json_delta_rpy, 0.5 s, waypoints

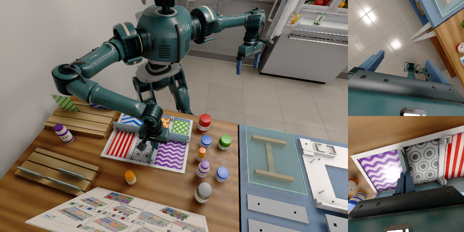R 454 -286 51, 1 0 -100, -66 -75 0, 2. L 356 292 185, 30 0 -95, 1 -100 0, 110. Base. Camera 790 -417 710, -52 34 -78, 51 86 3

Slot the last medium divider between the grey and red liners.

{"right": {"position": {"x": 0.7, "y": -0.7, "z": -1.0}, "grip": 0.15}, "left": {"position": {"x": 0.6, "y": -0.1, "z": -0.4}}, "base": {"forward": 0.1, "left": 0.1, "turn_left": 0.0}}
